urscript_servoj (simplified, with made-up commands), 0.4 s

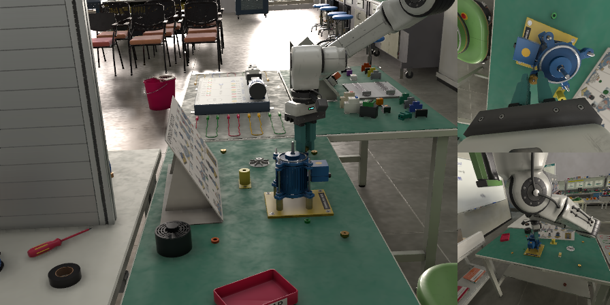R joints 51 58 -104 139 58 -105 150, 661 106 888, 0 1 -100, 88 48 0, 19. Torso joints 450. Base. Camera 866 1382 1369, 0 -93 -36, -100 2 -5
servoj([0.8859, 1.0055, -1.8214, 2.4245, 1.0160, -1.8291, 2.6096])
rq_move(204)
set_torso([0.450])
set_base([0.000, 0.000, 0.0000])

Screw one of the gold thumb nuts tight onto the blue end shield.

servoj([0.8814, 1.0070, -1.8204, 2.4220, 1.0195, -1.8358, 2.6129])
rq_move(164)
